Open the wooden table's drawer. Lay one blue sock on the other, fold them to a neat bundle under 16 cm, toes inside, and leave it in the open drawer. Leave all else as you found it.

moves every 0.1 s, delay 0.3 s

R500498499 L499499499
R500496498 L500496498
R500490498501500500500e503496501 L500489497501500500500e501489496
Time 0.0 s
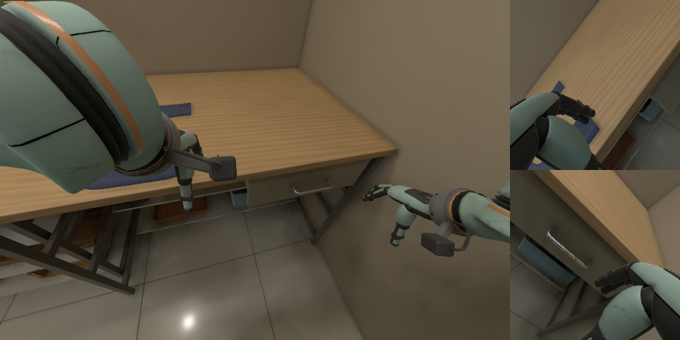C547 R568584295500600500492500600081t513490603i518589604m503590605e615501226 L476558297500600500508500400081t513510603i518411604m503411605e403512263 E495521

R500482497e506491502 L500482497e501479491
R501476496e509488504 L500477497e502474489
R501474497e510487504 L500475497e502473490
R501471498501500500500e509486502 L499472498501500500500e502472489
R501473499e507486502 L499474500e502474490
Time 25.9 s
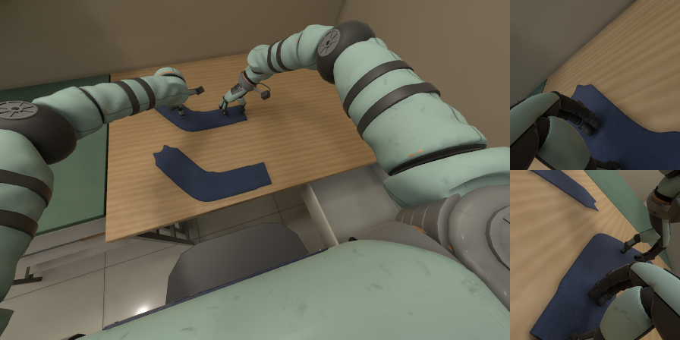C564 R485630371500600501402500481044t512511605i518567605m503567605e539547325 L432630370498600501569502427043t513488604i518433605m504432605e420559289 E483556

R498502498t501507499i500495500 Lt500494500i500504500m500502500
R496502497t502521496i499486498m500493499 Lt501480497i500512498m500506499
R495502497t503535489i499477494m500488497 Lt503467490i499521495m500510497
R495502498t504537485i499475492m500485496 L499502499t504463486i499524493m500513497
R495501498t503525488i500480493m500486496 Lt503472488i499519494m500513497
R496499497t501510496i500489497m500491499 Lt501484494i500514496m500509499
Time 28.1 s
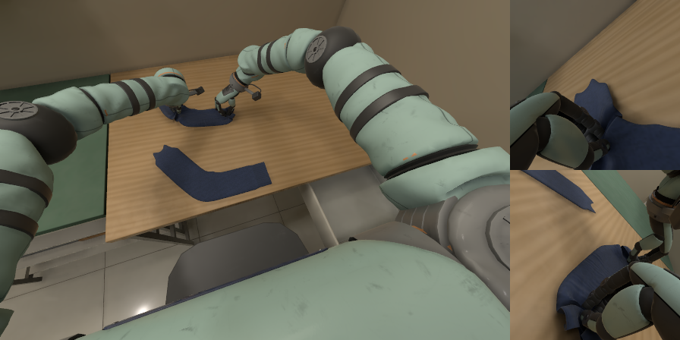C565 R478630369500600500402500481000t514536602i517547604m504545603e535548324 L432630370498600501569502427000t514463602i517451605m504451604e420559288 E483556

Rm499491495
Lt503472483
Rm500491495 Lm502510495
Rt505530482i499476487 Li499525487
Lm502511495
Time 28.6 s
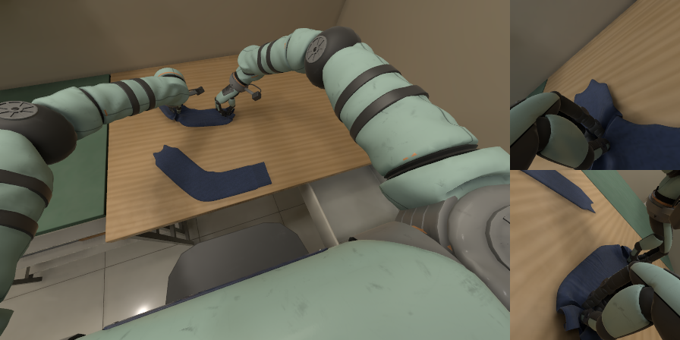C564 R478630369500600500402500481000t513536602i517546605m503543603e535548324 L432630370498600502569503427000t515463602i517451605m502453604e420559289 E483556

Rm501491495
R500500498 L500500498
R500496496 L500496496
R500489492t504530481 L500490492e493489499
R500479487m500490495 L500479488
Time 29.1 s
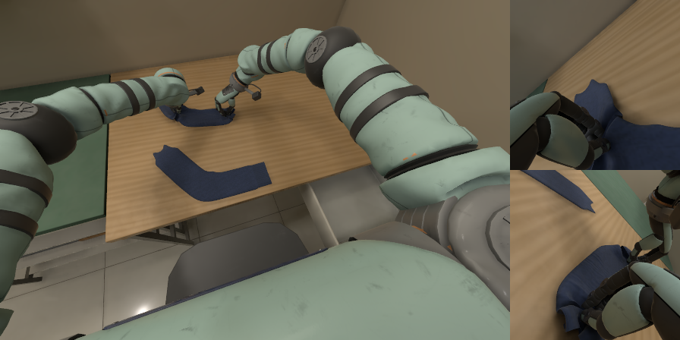C564 R478630369500600500402500481000t514537602i518546605m504543604e535548324 L432630370498600501569503427000t515463602i517451605m505453604e420559289 E483556

R501472482 L499471483t503471482
R500468479i498475487 L499468480
R499469476t505530481 L500469477500500499500
R499474471 L499474472500500497500
R498478465i498476486 L498478467499500496500
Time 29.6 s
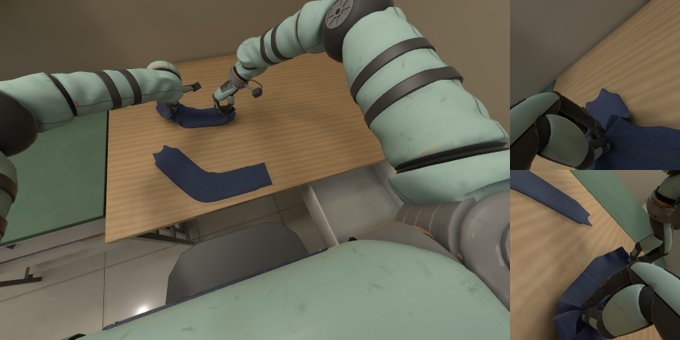C565 R478621363500600501402500481000t513537602i518546605m502542604e538536324 L432621363498600502569503427000t515463602i517451605m505453605e413551286 E483556

R498482459t505530481 L498481460499500494500
R498484455e499471488 L499484455500500493500e471482477
R498485453499500499500m503490494e496472487 L499485454500500493500e473483476
R498486453e497477488 L498485455500500493500
R498487457499500500500e499480489 L498487458499500494500
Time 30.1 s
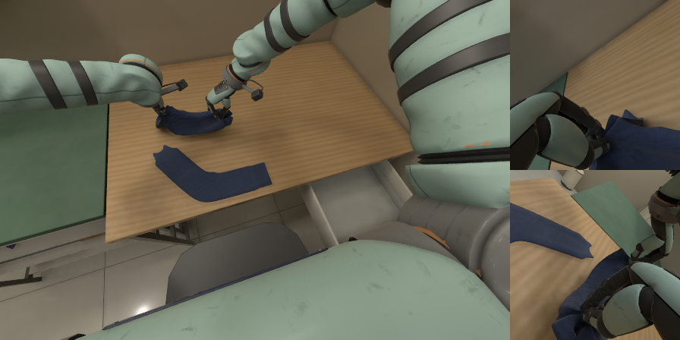C565 R477609344500600501402500481000t512538602i518544605m501542604e543517320 L432609346505600502568498427000t515463602i517451605m505453605e398539278 E483556

R499489464 L499489464499500495500
R500492474m502489494 L500492475499500496500
R500495484 L501494485
hold
hold
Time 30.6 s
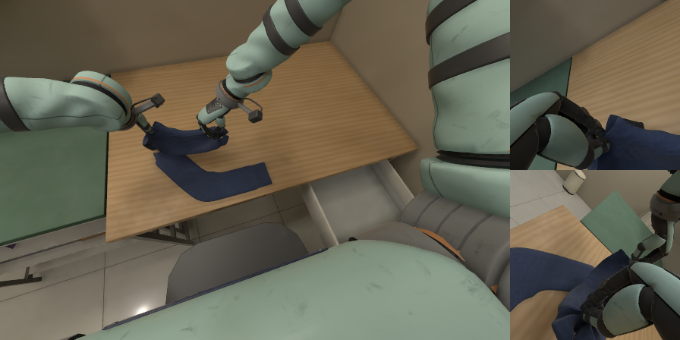C564 R476602322500600500402500481000t512538602i518544605m502543604e543503314 L431602324516599503568491427000t515463602i517451605m505453605e385531264 E483556

Rt505530481
L501499499500500499500
hold
hold
L500498499
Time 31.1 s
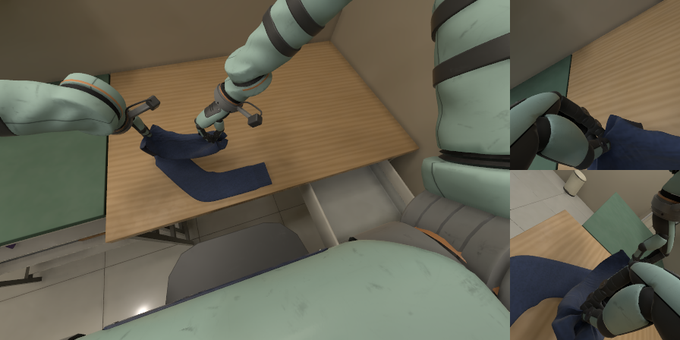C565 R476601320500600500402500481000t512538602i518544605m504543605e543502312 L431602322518598502567490427000t515463602i517451605m505453605e383530261 E483556

hold
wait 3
R504503496 L505503495
R509509491 L509509490
R514517484e510512509 L515517484500500501500
R519524479e515522514 L520523479
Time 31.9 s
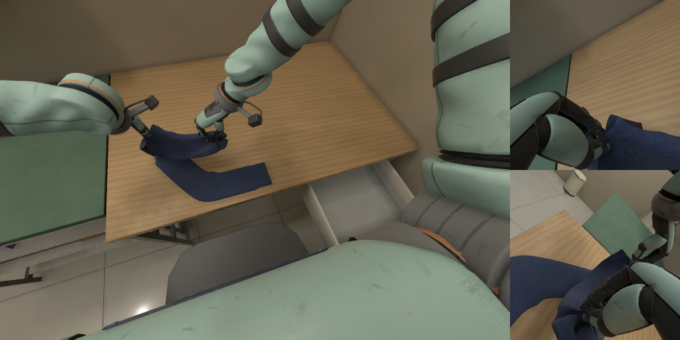C565 R476601320500600500402500481000t512538602i518544605m504543605e543502313 L431602322518598502567489427000t515463602i517451605m505453605e383530261 E483556

R522527477 L522527477
R522526477e531537518 L523527478
R522524481 L522524481
R523522486500500500500 L521521486
R521519489 L521518489501500500500
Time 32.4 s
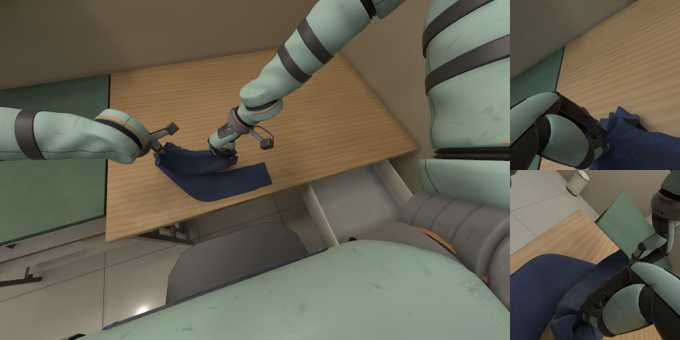C565 R484612311500600500402500481000t512538603i518544605m504543605e551511319 L439612313518598503568490427000t515463602i517451605m505453605e386536267 E483556

R518516490 L519517490e510534508
R513512492 L514512493500500500500e502540499
R508508495 L508507495e499533495
R504503497 L503503497e499519496
Le499507498
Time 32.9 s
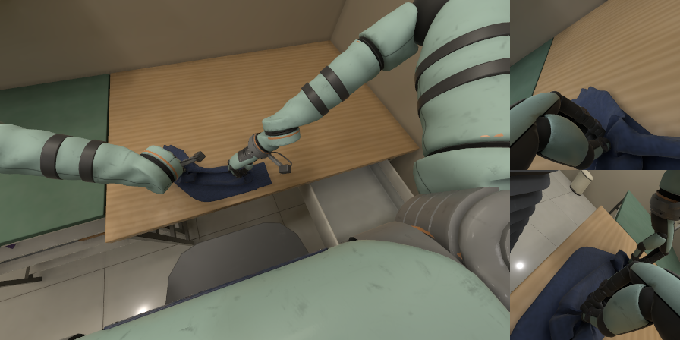C565 R495624304500600500402500482000t512538603i518544605m504543605e568530324 L451625306517598503568491427000t515463602i517451605m505453605e393549274 E483556

hold
hold
Rt505529482i498477487
Rt503520489i499485492m500494496 Lt501481490i499518492m499506497
Rt501499499i500501498m500506499 Lt498500499i500503498m499497499
Rt500484502i500513500m499514500 Lt497514502i500493500m499490501
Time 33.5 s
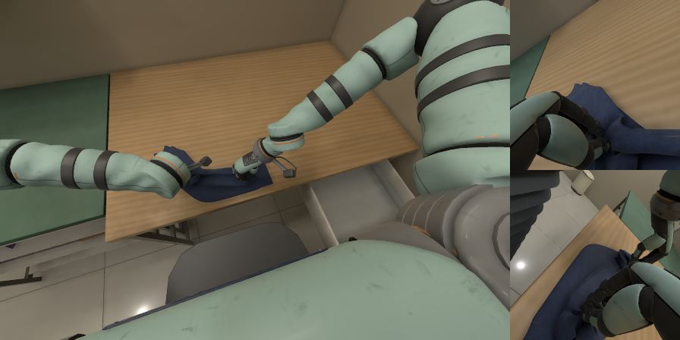C565 R497627303500600500402500481000t512538603i518544605m504543605e570532324 L453627305517598503568490427000t515463602i517451605m505453605e392557273 E483556

Rt501481502i501514500m500515501 Lt497517502i499491500m499490500
Rt501480502i500513501m500511501 Lt498518502i499490500m499491501
Rt500491501i500506501m500504501 Lt499508501i500495500m500497500
Rt500498500i500501500 Li500499500
Rm500499500 Lt500499500
hold
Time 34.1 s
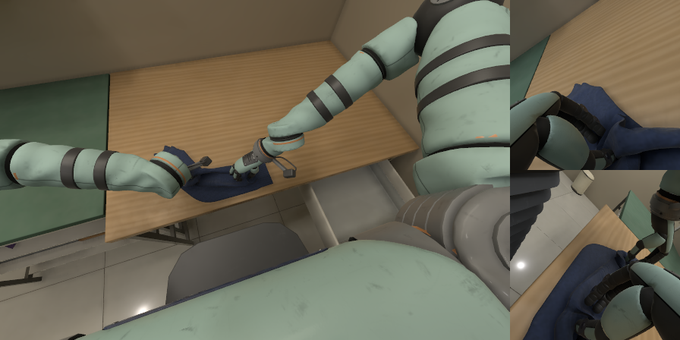C565 R497627303500600500402500481022t513523604i518557605m503558605e570532324 L453627305517598503568490427022t513477604i518443605m503443605e392557273 E483556

Rt500501500
hold
Rt500503500i500499500m500499500
Rt501508498i500495499m500497499
Rt501512497i500493499m500495499
Rt501509498m500496499
Rt500502500i500498500m500498500
Rt499491502i500506501m500504501
Ri500506501
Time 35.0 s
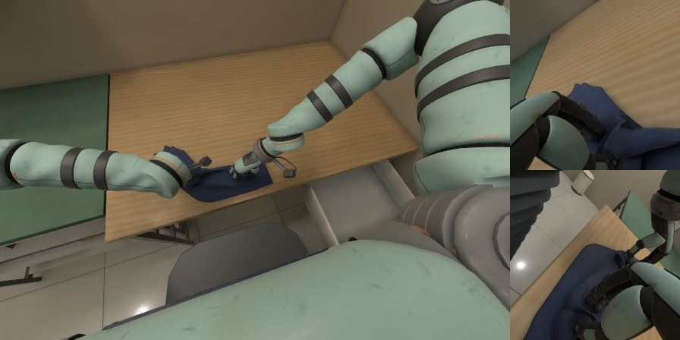C565 R497627303500600500402500481016t513527603i518554604m504555605e570532324 L453627305517598503568490427025t513480604i518442605m504442605e392557273 E483556

hold
hold
hold
R500494498t500494500i500505500m500505500 L501494499500501500500t500506500i500494500m500493500
R499489498t500489500i500510500m500510500 L500489499500503500500t500510500i500490500m500490500
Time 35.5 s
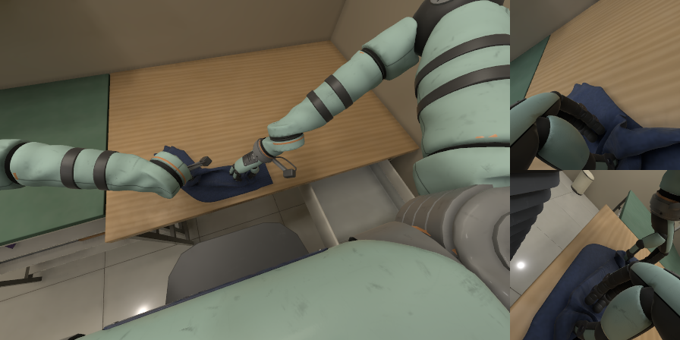C565 R497627303500600500402500481022t513523604i518557605m503557605e570532324 L453627305517598503568490427025t513480604i518442605m504442605e392557273 E483556

R498482499500501500500 L498482499500505501500t500509500
R495478500500502500500 L494478498500507501500
R488478502500505500500 L483479499500507501500
R480481504500508500500 L472483499500508502500
R471486506500511500500 L461488498500508504500
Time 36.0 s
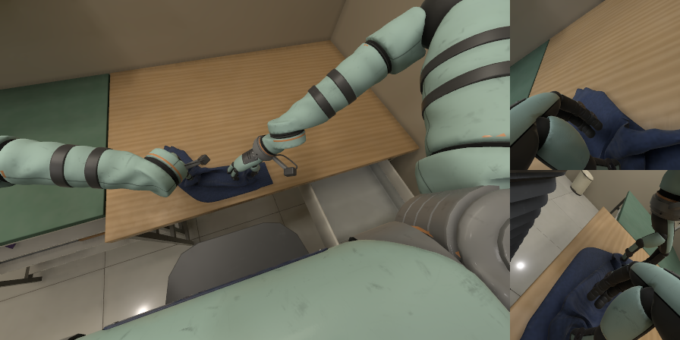C565 R497622303500600500402500482039t512514604i518565605m503565605e570528323 L453622305517599502564491424040t512487604i518434605m504434605e391554272 E483556

R466489507501514500500 L454492498500507504500
R464490507501515500500 L452493498500507504500
R464491508500515500500e470505503 L453492498500507505500
R464494508500515500500 L456491498501507505500
R463497509501516500500 L461491498501507504500
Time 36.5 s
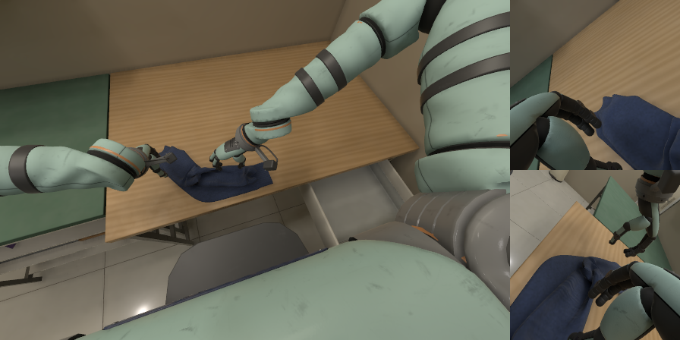C565 R485614306501600500400501499044t512511604i518567605m503567605e563525323 L435615304512599500553493416044t512489604i518432605m504432605e377546256 E483556

R462502509501517500500 L467491499500506503500
R460506510500517501500 L472490499500506503500
R460508510500517501500 L475489499501506503500
R460508510501517500500 L476488499501506502500
R462508509501516500500 L478489499501505502500
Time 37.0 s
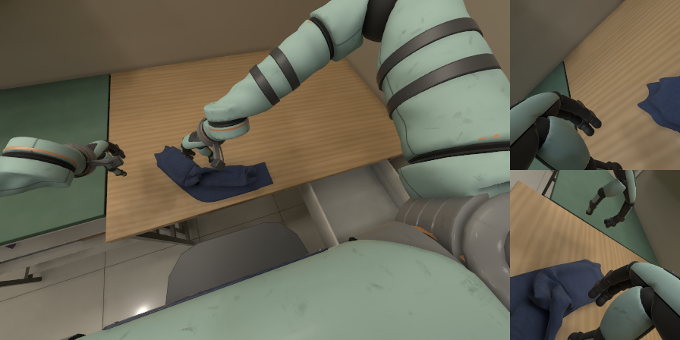C564 R464612311502600499404502529044t512511604i518567605m503567605e545529325 L412611304505600499542497409044t512489604i518432605m504432605e369539235 E483556

R465507508501515501500 L480490499501504502500
R475505507501511501500 L485492499500503502500
R485503504501507501500 L492494499500502501500
R494500502501504501500 L498496499
R499499501
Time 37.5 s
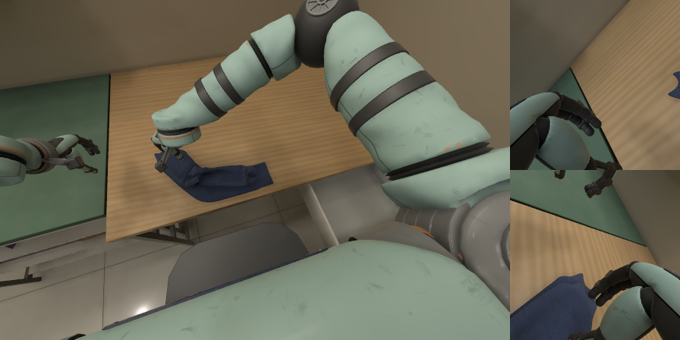C565 R442617316502600498418503557044t512511604i518567605m503567605e524537320 L399606304501600501532500405044t512489604i518432605m504432605e368534223 E483556

L501499500500500501500
hold
hold
L501498499
R502498499 L502498499
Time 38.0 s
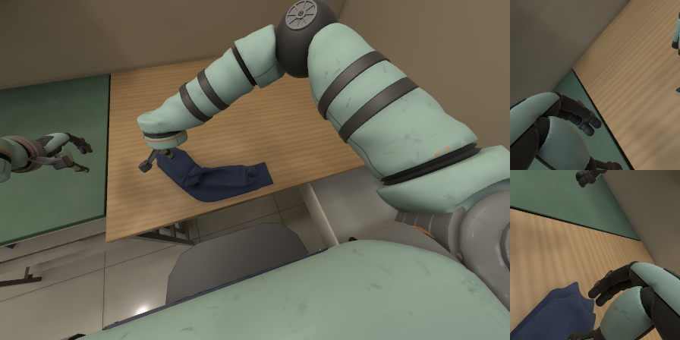C565 R437618318501600499422502563044t512511604i518567605m503567605e520539318 L396605304500600500530500405044t512489604i518432605m504432605e368533221 E483556

hold
R502498500
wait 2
R502507499
R503516498
R503520498
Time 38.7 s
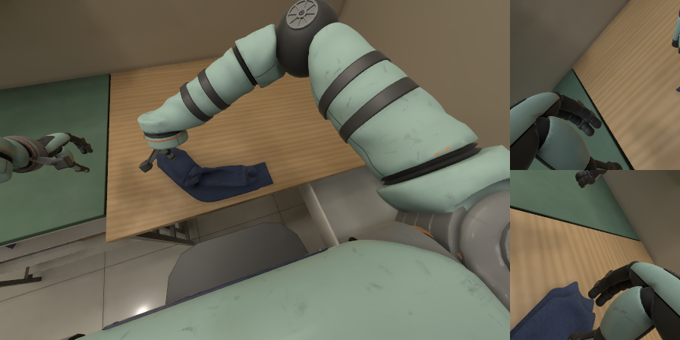C565 R438618318501600499422502563044t512511604i518567605m503567605e520539318 L396605304500600500530500405044t512489604i518432605m504432605e368533221 E483556

R503519499500499500500
R502515499
R501510499500500500500
R501504499
hold
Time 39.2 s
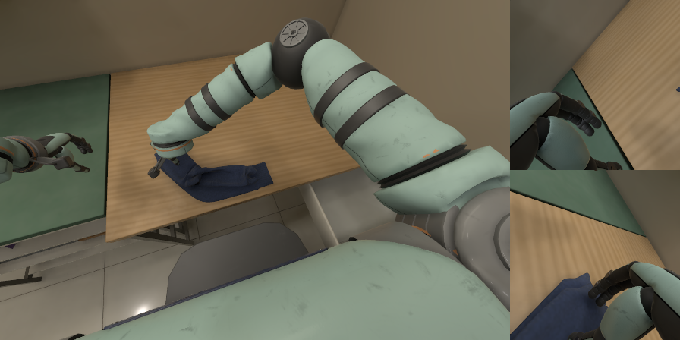C565 R438627318502600499422502562044t512511604i518567605m503567605e519545318 L396605304500600500530500405044t512489604i518432605m504432605e368533221 E483556

hold
Ri500501501
Rm500501501
R502501499
R502502499t500503501i500498500m500498501
Rt500505500i500495499m500495500
Ri500495500
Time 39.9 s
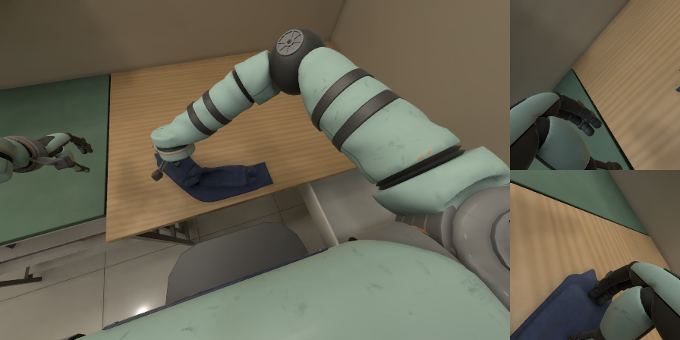C564 R438629318501600499422501562044t512511604i518567606m503567605e519547318 L396605304500600500530500405044t512489604i518432605m504432605e368533222 E483556

Rt500505500i500495500m500495500
Rt500505500i500495500m500495500 L502498500
Ri500495500m500495500
Rt500504500i500495500m500495500
Rt500505500i500495500m500496500
Ri500495500m500496500
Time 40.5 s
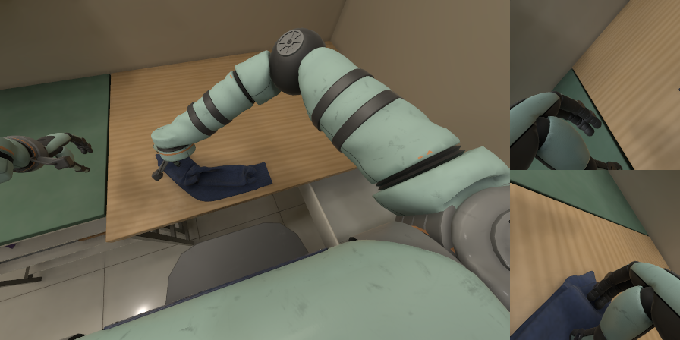C564 R438629318501600499422501562035t512515605i517563605m503562605e519547318 L396605304500600500530500405044t512489604i518432605m504432605e368533222 E483556

Rt501505500i500495500m500496500
Rt501506500i500495500m500496500
Ri500495500m500496501
Rt500506500i500495500m500496501
Rt500506500i500495500m500496500
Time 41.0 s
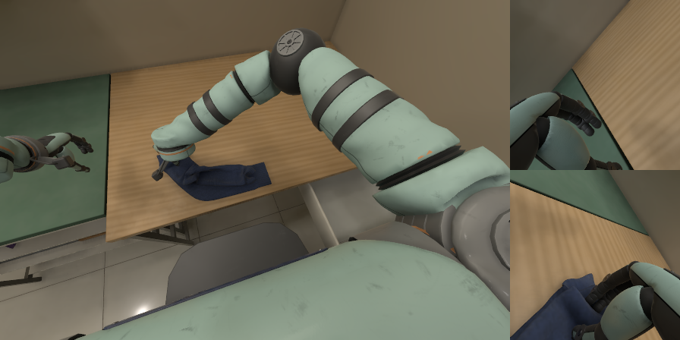C564 R438629318501600499422502562025t512519605i517557605m503556605e519547318 L396605304500600500530500405044t512489604i518432605m504432605e368533222 E483556

Rt500506500i500495500m500495500
Rt500507499i500494500m500495500
Rt500508499i500494500m500495500
Ri500494500m500495500
Rt500507499i500493499m500495500
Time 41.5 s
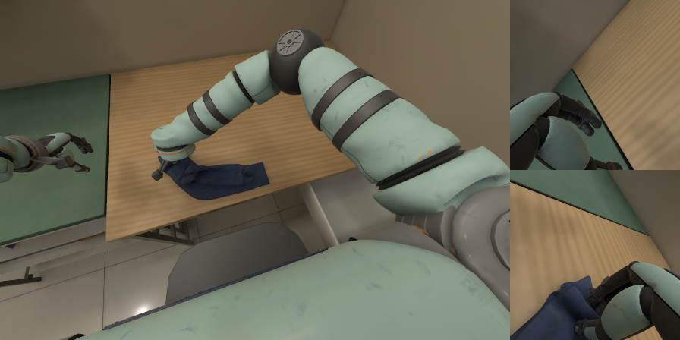C564 R438629318502600499422502562013t512525605i517550606m503551605e519547318 L396605304500600500530501405044t512489604i518432605m504432605e368533222 E483556

Rt500502499i500493498m500495500
Ri500495498m500494499
Rt500505499i500497499m500499499
Rt502520494i499489496m501495497
Rt504533485i498480490m501491494
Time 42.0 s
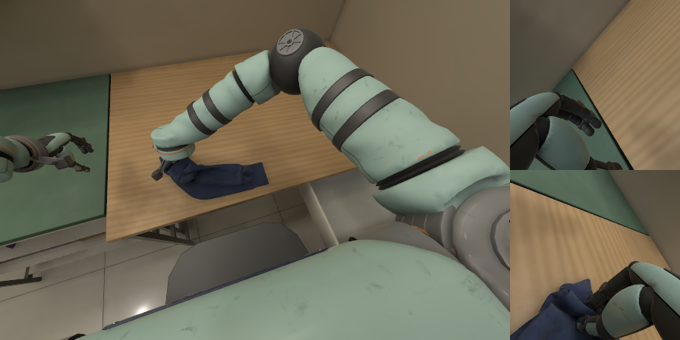C564 R438629318502600499422502562004t513527605i518544606m503544606e519547318 L396605304500600500530500405044t512489604i518432605m504432605e368533222 E483556

Rt506540477i497474485m501487493
Ri497474484m501487492
hold
Rt506539477
hold
Rt506539477
hold
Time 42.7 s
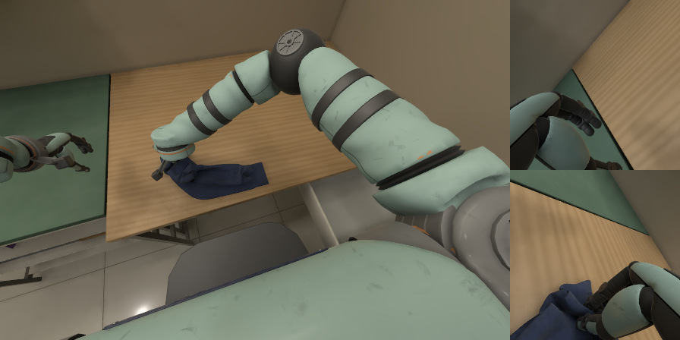C564 R438629318502600499422502562002t513529605i518543606m502544605e519547318 L396605304500600500530501405044t512489604i518432605m504432605e368533222 E483556

hold
R502498499
R504493498
R506484497500498501500i497473484
R509476496501496501500
R514471494501494502500
R518470491501491502500
R522473490502488503500
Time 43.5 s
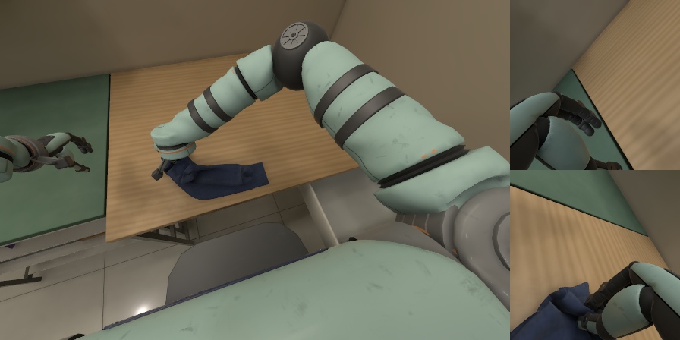C565 R440626317501600499421502561002t513530605i518543606m502544605e521544318 L396605304500600500530500405044t512489604i518432605m504432605e368533221 E483556

R526477489502485504500
R528483488502484504500
R529490488501483505500
R529496487501483505500
R529500487501483505500
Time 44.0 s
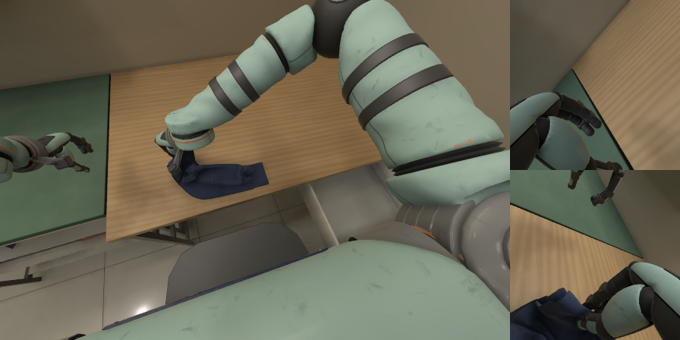C564 R449612313496600502411495545001t513530605i518543606m502544605e534532323 L396605304500600500530500405044t512489604i518432605m504432605e368533222 E483556

R529506487500484505500e538517505
R530513487500484505500e540528503
R529518488500485504500e539531501
R526520489500487504500e533531498
R520521491500490503500e524530496
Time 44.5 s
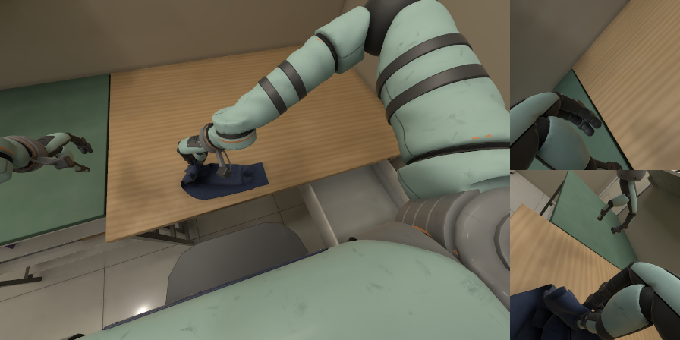C565 R464611306485599502402485515001t514530605i518544606m502544605e554535326 L396605304500600500530500405044t512489604i518432605m504432605e368533222 E483556

R515520494500493502500e518524496
R510515496499496501500e511518496
R506510497
R503505498500499500500
hold
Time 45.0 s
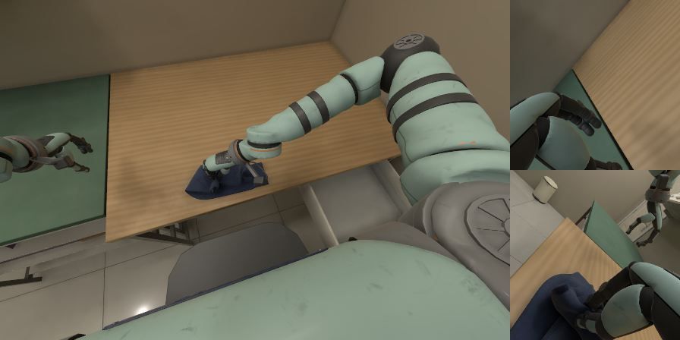C565 R476622301479598498403479493001t515530605i518544606m502544605e570552325 L396605304500600500530501405044t512489604i518432605m504432605e368533221 E483556

hold
hold
hold
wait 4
Rt504538478i497473484m503488493
Rt502528486i498481490m502494496
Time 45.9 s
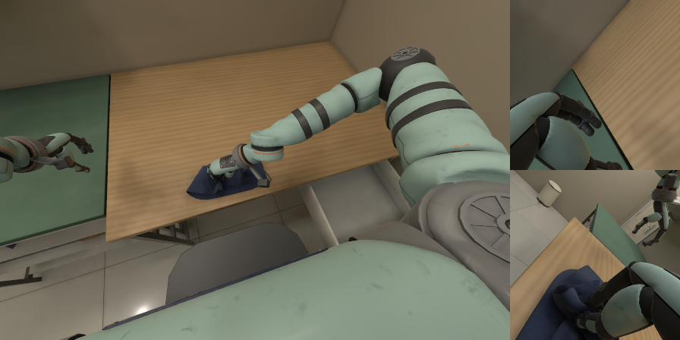C564 R478625300479598497403479491001t515530605i518544606m502543605e572555324 L396605304500600500530500405044t512489604i518432605m504432605e368533222 E483556

Rt499508496i500499497m502505499
Rt498493499i500512499m502513500
Rt498490500i500514499m501513500
Rt498488500i499514499m501512500
Rt499492501i500507500m500505501
Rt500497500i500501500
Rt500500501m500499501
Rm500499500
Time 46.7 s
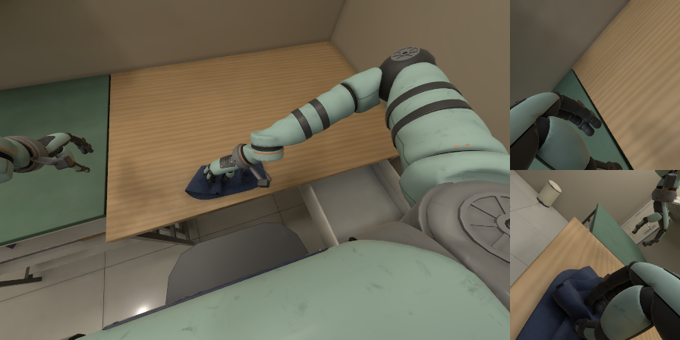C564 R478625300479598497403479491021t513523604i518557605m503557605e572555324 L396605304500600500530500405044t512489604i518432605m504432605e368533222 E483556

Rt500501500
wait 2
R502494500t500495500i500505501m500506500
R505489500t500490500i500509500m500510500e506494499
R510484501i500509500
R516482504501498498500
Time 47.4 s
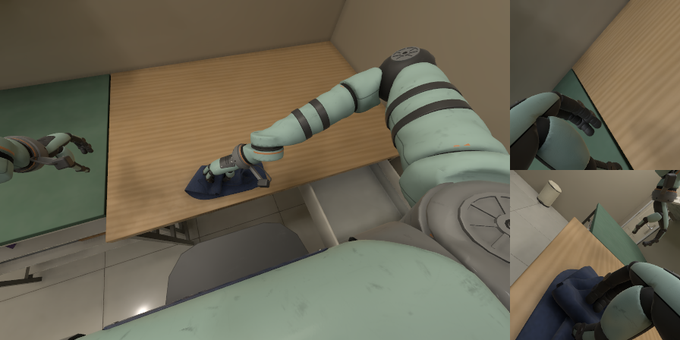C564 R478625300479598497403479491025t513521604i518558605m503558605e572555324 L396605304500600500530500405044t512489604i518432605m504432605e368533222 E483556

R523486506501495495500
R530492507501493493500
R533497509501492492500
R533499510501492492500
R526499508502494493500
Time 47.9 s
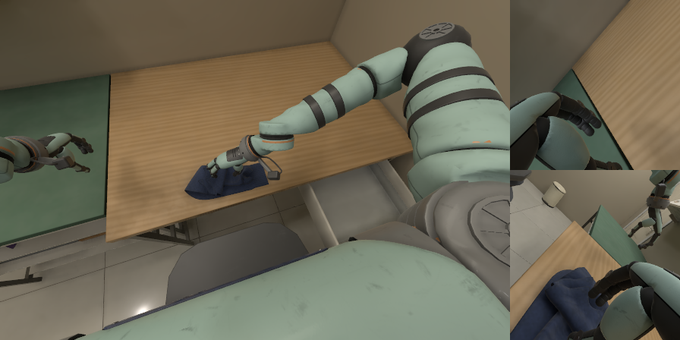C564 R484619302482598498402482487044t513511604i518567605m503567605e576543324 L396605304500600500530500405044t512489604i518432605m504432605e368533222 E483556

R517499504501497495500
R509500501
R504500500501499499500
hold
hold
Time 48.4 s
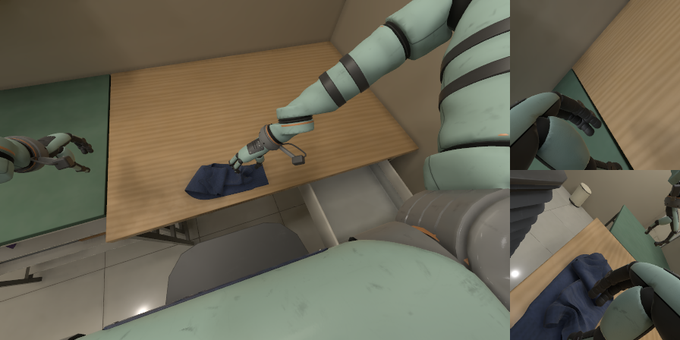C564 R499618307494600499403494476044t513511604i518568605m503568605e572521321 L396605304500600500530500405044t512489604i518432605m504432605e368533222 E483556

hold
hold
R500499498
hold
hold
R500508498499500500500
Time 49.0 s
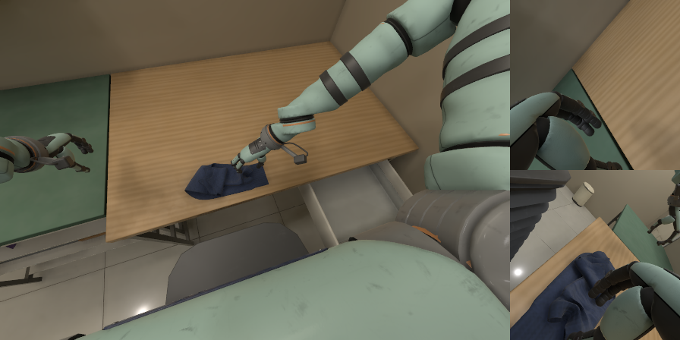C564 R500618307495600499403495475044t513511604i518568605m503568605e572521321 L396605304500600500530500405044t512489604i518432605m504432605e368533222 E483556

R499516498
R499520498500501500500
R500520498
R500515499
R500510499
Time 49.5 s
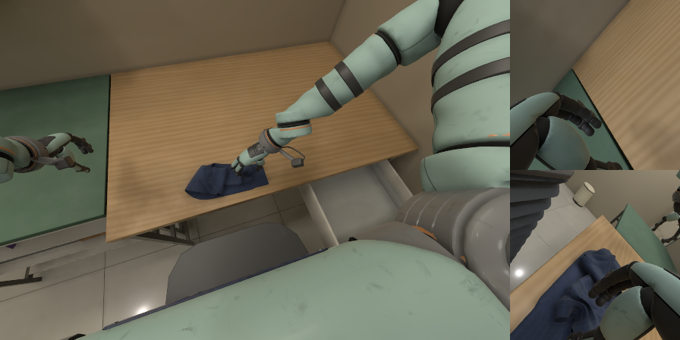C564 R500623306495600498403495475044t513511604i518568605m503568605e572525322 L396605304500600500530500405044t512489604i518432605m504432605e368533222 E483556

hold
R501500499
hold
hold
Rt501501500
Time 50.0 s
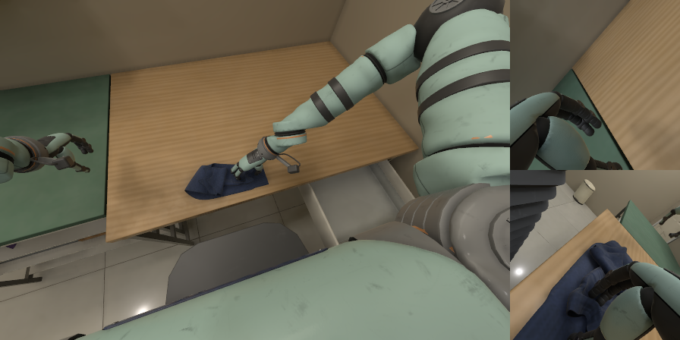C564 R499630306495600499403495476044t512511604i518568605m503567605e573534324 L396605304500600500530501405044t512489604i518432605m504432605e368533222 E483556

hold
Rm500501500
R501501499
R501502499t501504500i500497500m500497500
Rt500505500i500495500m500495500
hold
Ri500495500m500495500
Rt501505500i500495500m500495500
hold
Rt501500500i500496500m500496500
Ri500496500m500496500
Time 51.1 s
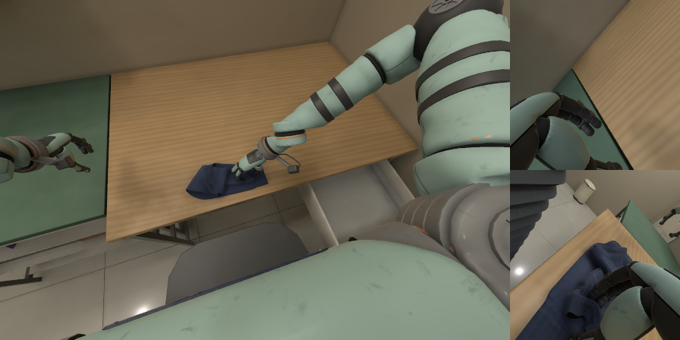C564 R499630306496600499403495476039t512512604i518563605m503563605e573535324 L396605304500600500530500405044t512489604i518432605m504432605e368533222 E483556

Ri500495500m500496500
Ri500495500m500496500
Ri500495500m500496500
Ri500495500m500496500
Ri500495500m500496500
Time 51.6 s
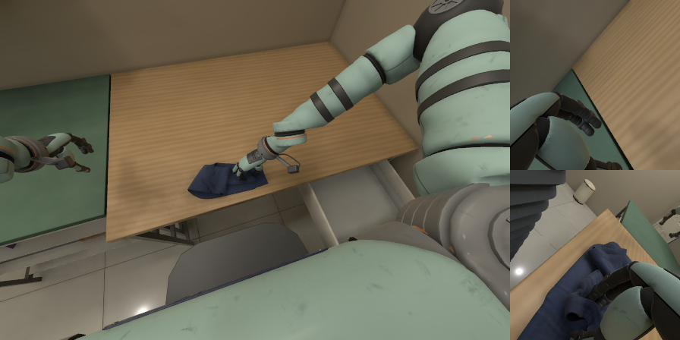C564 R499630306495600499403495476033t512513604i518558605m503558605e573535324 L396605304500600500530500405044t512489604i518432605m504432605e368533222 E483556

Ri500495500m500496500
Ri500494500m500496501
Ri500494499m500496500
Ri500493499m500495500
Ri500494500m500495500
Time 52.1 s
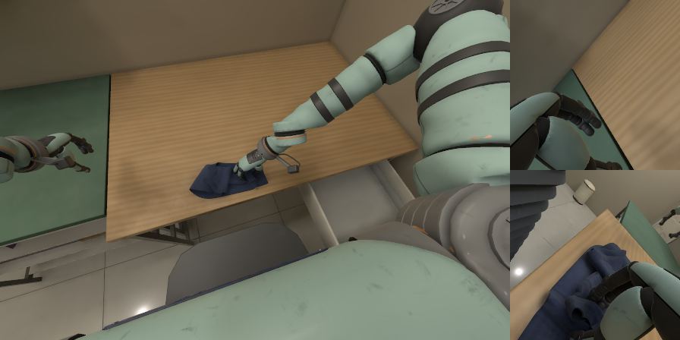C564 R499630306495600499403495476027t512513604i518552606m503552605e573535324 L396605304500600500530500405044t512489604i518432605m504432605e368533222 E483556

Ri500495500m500496500
Ri500494499m500496500
Ri500494498m500495500
hold
Ri500497499m500496500
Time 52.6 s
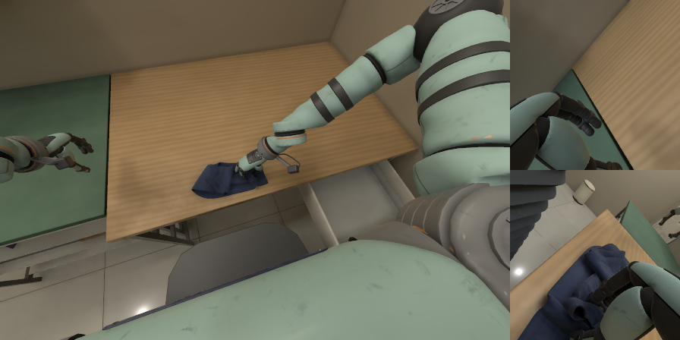C564 R499630306495600499403495476021t512512604i518545606m503546605e573535324 L396605304500600500530501405044t512489604i518432605m504432605e368533222 E483556

Rm500496501
hold
Rt501506500i500503501m500501500
Rt502522496i499493497m500497497
Rt503535490i498484492m501493495
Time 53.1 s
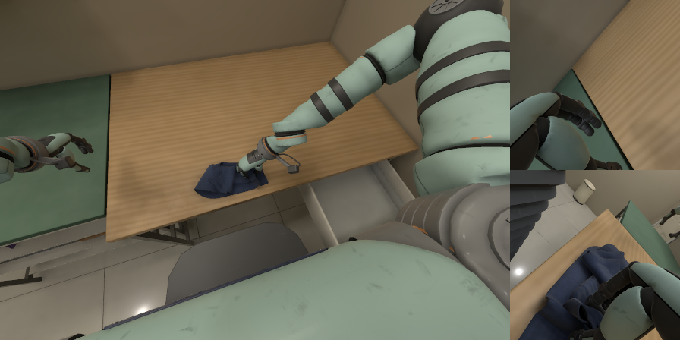C564 R499630306495600499403495476014t512513604i518539604m504539605e573535324 L396605304500600500530500405044t512489604i518432605m504432605e368533222 E483556

Rt505540483i497479487m501489493
Rt504535484i496480487m502488494
Rt505536483i496479486
Ri496478486
Rt505537482
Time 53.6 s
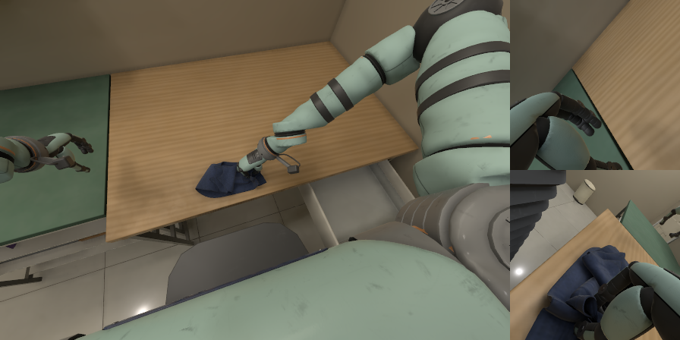C564 R499630306495600499403495476002t513523604i517537604m503537603e573535324 L396605304500600500530500405044t512489604i518432605m504432605e368533222 E483556

Rt505538481
hold
Rt505539481
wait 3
R500496500
R499489500500501500500
R495479499500502500500
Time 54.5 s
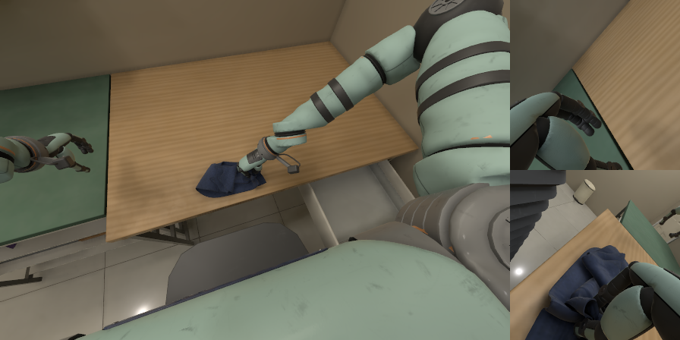C564 R499630306495600499403495476001t513523604i518536603m503536604e573535324 L396605304500600500530501405044t512489604i518432605m504432605e368533222 E483556

R491470497500504500500
R485467496500507499500
R478469496500510499500
R471480496500513498500
R468493496500515498500
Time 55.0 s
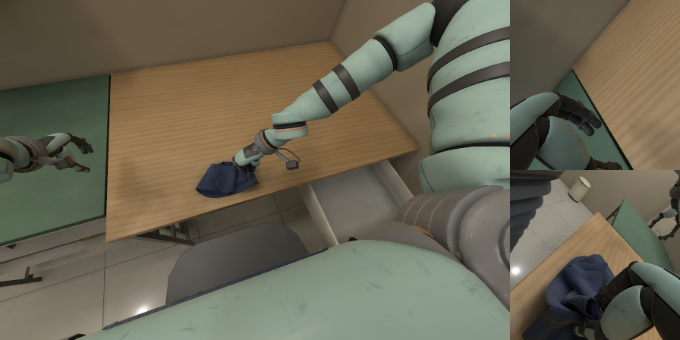C564 R496620306496600499402496481001t513523604i518536603m503537605e573528322 L396605304500600500530500405044t512489604i518432605m504432605e368533222 E483556

R469506496500515499500
R473517497501513500500
R481523497501509500500
R489523498500505500500
R494518498
